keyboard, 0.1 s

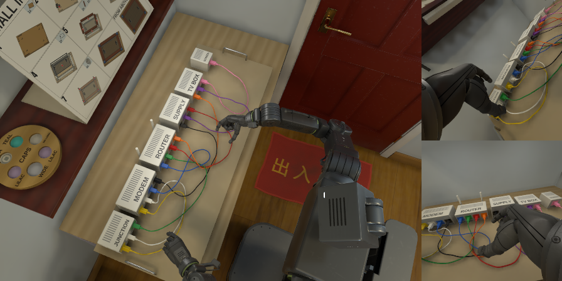R 87 1197 568, -49 72 -50, -67 7 74, 41, tips 12 3 104, 12 76 105, 6 37 62, -9 34 56, -18 33 50. L -90 1196 163, -34 90 28, 48 42 -77, 40, tips 13 -3 105, 13 -75 106, 5 -37 62, -8 -33 56, -18 -33 50. Base. Camera 1397, 3 91 41, 100 -3 0

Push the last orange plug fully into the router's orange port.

esc
